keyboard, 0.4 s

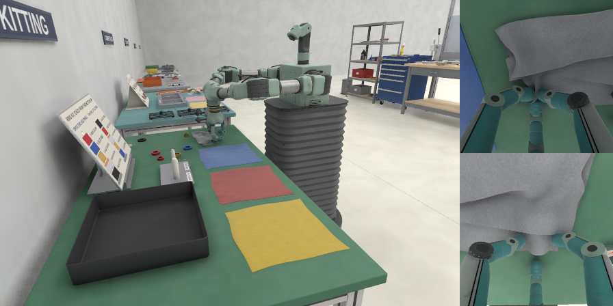R -115 466 1538, -1 100 0, 29 1 96, 44, tips 0 -27 147, 27 17 147, -28 15 147. L -93 468 1397, 0 100 -1, -69 0 73, 3, tips 0 9 144, 9 -6 143, -8 -5 144. Base. Camera 481, -2 37 93, 100 5 0

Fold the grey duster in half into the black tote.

R> a3 r1 x16 thumb 0 7 0 index -3 -1 1 middle 3 -2 0 L> a2 f1 s1 x3
